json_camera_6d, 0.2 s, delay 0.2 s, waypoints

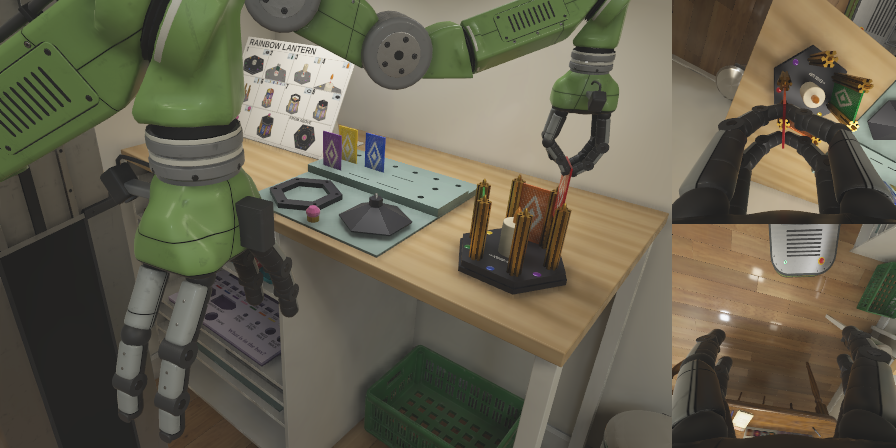R -91 96 410, -1 89 46, 45 -41 79, 126, tips 18 -74 147, 18 74 147, -18 74 147, -18 -74 147. L 378 -97 849, 0 89 46, -97 -11 20, 0, tips 18 6 145, 18 -6 145, -18 -6 146, -18 6 145. Base. Camera 501, 1 -89 -46
{"right": {"position": [-0.091, 0.096, 0.410], "rotation": [-0.891, -0.220, 0.397, 0.454, -0.408, 0.792], "gripper": 0.126, "thumb": [0.018, -0.074, 0.147], "index": [0.018, 0.074, 0.147], "middle": [-0.018, 0.074, 0.147], "ring": [-0.018, -0.074, 0.147]}, "left": {"position": [0.378, -0.097, 0.849], "rotation": [-0.231, 0.450, -0.863, -0.973, -0.110, 0.204], "gripper": 0.000, "thumb": [0.018, 0.006, 0.145], "index": [0.018, -0.006, 0.145], "middle": [-0.018, -0.006, 0.146], "ring": [-0.018, 0.006, 0.145]}, "base": [0.000, 0.000, 0.000]}

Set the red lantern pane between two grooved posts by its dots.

{"right": {"position": [-0.091, 0.096, 0.410], "rotation": [-0.891, -0.219, 0.398, 0.454, -0.408, 0.792], "gripper": 0.126, "thumb": [0.018, -0.074, 0.147], "index": [0.018, 0.074, 0.147], "middle": [-0.018, 0.074, 0.147], "ring": [-0.018, -0.074, 0.147]}, "left": {"position": [0.377, -0.048, 0.874], "rotation": [-0.232, 0.449, -0.863, -0.973, -0.113, 0.203], "gripper": 0.000, "thumb": [0.018, -0.025, 0.123], "index": [0.018, 0.036, 0.111], "middle": [-0.018, 0.038, 0.108], "ring": [-0.018, -0.037, 0.110]}, "base": [0.000, 0.000, -0.001]}
